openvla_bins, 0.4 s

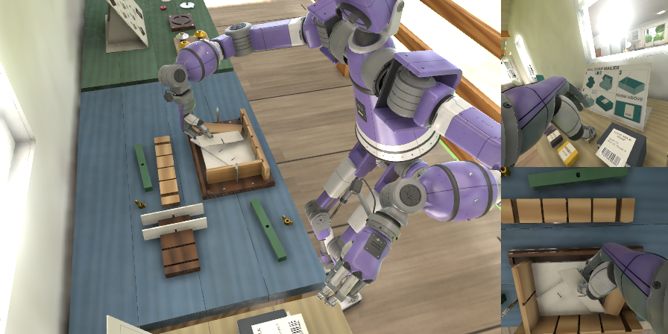R -138 -97 1384, 79 61 10, -48 49 73, 0, tips 15 38 124, 24 52 125, 7 54 125, -10 41 58. L 147 227 806, -52 74 42, 28 -32 90, 40, tips 15 -19 125, 23 -74 125, 6 -74 125, -10 -40 66. Base. Camera 946, 0 -73 -69

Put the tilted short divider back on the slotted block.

128 125 125 128 128 128 0 128 128 128 128 128 128 128 128 128 128 127 129 128 128 128 128 128 128 105 128 128 128 128 128 128 128 128 128 128 128 128 128 128 128
